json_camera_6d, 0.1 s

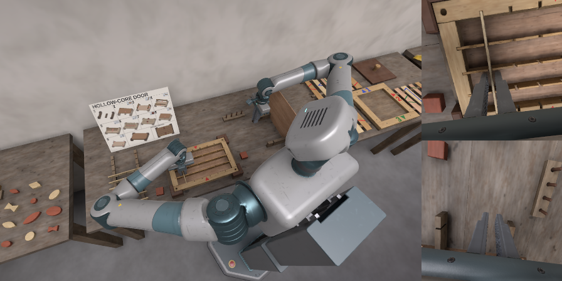R 262 -124 1209, -2 52 85, -33 -81 49, 14. L -151 174 1107, -1 52 86, 94 -28 18, 14. Base. Camera 1904, 2 -52 -85
{"right": {"position": [0.262, -0.124, 1.209], "rotation": [-0.942, 0.276, -0.190, -0.334, -0.808, 0.486], "gripper": 0.014}, "left": {"position": [-0.151, 0.174, 1.107], "rotation": [-0.332, -0.810, 0.483, 0.943, -0.277, 0.183], "gripper": 0.014}, "base": [0.000, 0.000, 0.000]}

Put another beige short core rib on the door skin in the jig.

{"right": {"position": [0.262, -0.124, 1.208], "rotation": [-0.942, 0.276, -0.190, -0.334, -0.808, 0.485], "gripper": 0.014}, "left": {"position": [-0.152, 0.165, 1.091], "rotation": [-0.332, -0.811, 0.482, 0.943, -0.277, 0.184], "gripper": 0.014}, "base": [0.000, 0.000, 0.000]}
